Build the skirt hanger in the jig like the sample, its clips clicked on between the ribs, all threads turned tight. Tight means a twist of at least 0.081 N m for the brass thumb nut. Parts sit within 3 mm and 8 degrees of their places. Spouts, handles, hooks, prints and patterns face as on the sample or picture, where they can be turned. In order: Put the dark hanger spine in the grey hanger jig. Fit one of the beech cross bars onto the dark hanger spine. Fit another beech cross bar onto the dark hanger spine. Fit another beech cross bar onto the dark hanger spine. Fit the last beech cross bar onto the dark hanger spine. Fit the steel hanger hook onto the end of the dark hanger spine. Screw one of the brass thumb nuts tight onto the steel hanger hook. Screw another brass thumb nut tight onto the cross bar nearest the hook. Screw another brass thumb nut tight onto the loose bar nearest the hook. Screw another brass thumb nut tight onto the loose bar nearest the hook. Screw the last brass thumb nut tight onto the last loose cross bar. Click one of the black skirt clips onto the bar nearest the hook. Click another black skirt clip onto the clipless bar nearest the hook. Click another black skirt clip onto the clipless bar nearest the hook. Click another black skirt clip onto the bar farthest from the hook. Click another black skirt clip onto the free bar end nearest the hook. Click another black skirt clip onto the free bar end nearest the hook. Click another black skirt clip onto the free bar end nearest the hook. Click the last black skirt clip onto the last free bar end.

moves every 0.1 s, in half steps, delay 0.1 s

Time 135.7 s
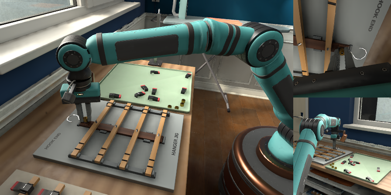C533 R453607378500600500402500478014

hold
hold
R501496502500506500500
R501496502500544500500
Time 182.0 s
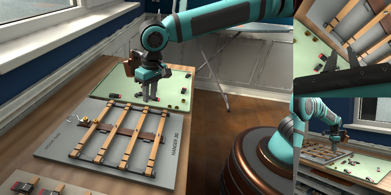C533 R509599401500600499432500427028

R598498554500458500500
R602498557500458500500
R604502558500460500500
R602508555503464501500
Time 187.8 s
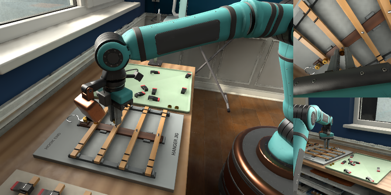C533 R480603371500600500575500434014

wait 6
R503496503
hold
hold
hold
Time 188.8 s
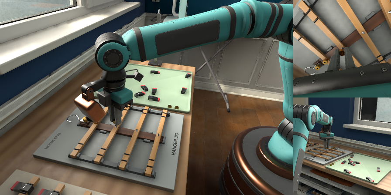C533 R480603371500600500575500434014

R501498502
R501502502
R501506502
R501508502
R503508503
R504508502
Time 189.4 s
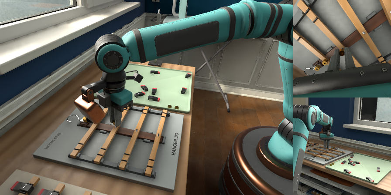C533 R480604371500600500575500434014

R504508502
R501508502
R501508502
R501506502
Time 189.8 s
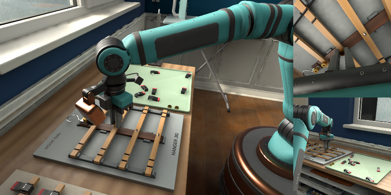C533 R480606371500600500575500434014

hold
hold
R501500502500544500500
R501500502500588500500
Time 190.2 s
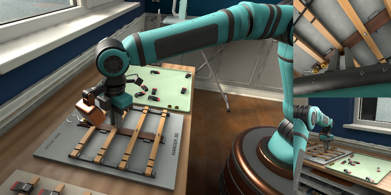C533 R480607371500600500571500429014

R501500501500618500500
R502500501500626500500
R502500501500628500500
R502500500500628500500
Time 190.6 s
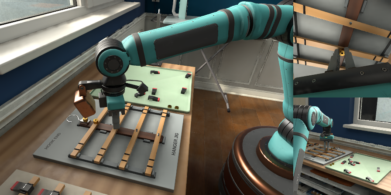C533 R480607371500600500514500401014

R502500500500628500500
R502500500500628500500
R503500501500628500500
R501500502500628500500
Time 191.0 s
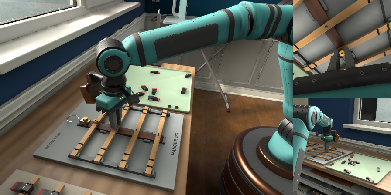C533 R480607371500600500439500421014

R501500501501628499500
R502500501501628498500
R502500501500628500500
R502500502500628500500
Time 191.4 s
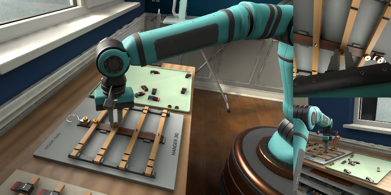C533 R480607371500600500401500487014

R502500502500628500500
R502500502500628498500
R503500501499628498500
R501500502500620500500
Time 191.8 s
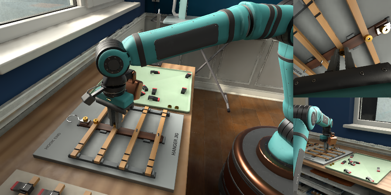C533 R479607371500600500421500562014

R501500501500584500500
hold
hold
hold
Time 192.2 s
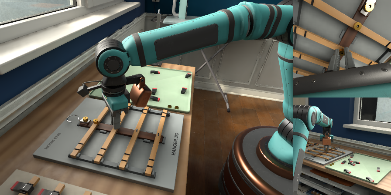C533 R479607371500600500457500590014

hold
R502496501
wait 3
R502498501500502500510
R502500501500496500509
R502500501500458500500
R504498502498412499500
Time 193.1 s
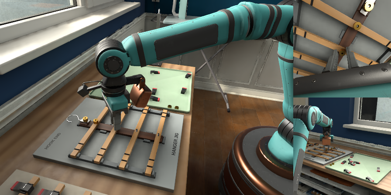C533 R479607371500600500455500590023

R503496502498380499500
R503496502500370500500
R501496502501366502500
R501496502501366502500
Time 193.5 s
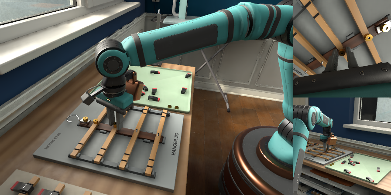C533 R480607371500600500412500548023

R502496501500366500500
R502496502500366500500
R502498500500366500500
R502496501500366500500
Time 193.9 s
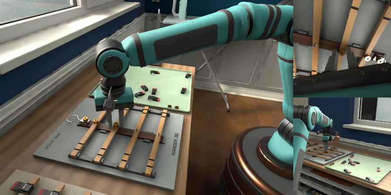C533 R480607371500600500406500467023

R502496501499366502500
R503496503499366501500
R502496503498368501500
R503496501500368500500
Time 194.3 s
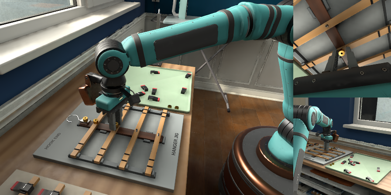C533 R480607371500600500461500408023

R502496502500366500500
R502496502500366500500
R502496502500366500500
R502496501498366499500
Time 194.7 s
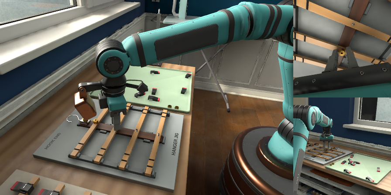C533 R480607371500600500551500414023

R502496501498366499500
R501496502500366500500
R501496502500368500500
R503496501500368500500
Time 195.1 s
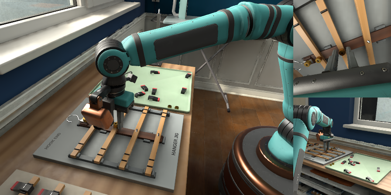C533 R480607371500600500596500470023

R502496502500366500500
R502498502500366500500
R502496501500366500500
R502496501498366499500
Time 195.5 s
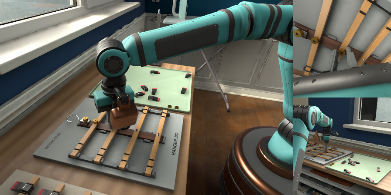C533 R480607371500600500586500551023

R501496501500366500500
R501496502500374500500
R503496501500414500500
R502496502500456500500
